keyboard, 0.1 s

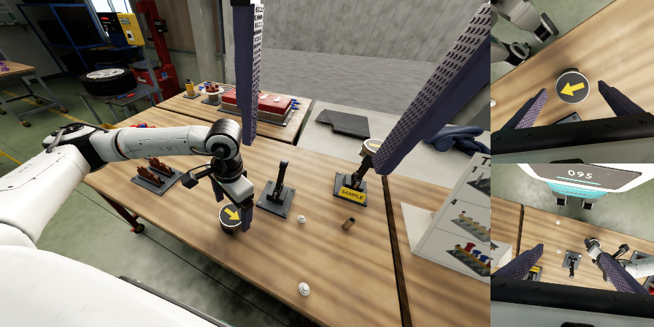R 71 106 142, 0 100 0, -94 0 33, 128. L -40 437 253, 0 100 0, -65 0 76, 115. Base. Head 19 44. Camera 509, 0 69 72, 100 0 0

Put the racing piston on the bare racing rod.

L> f9
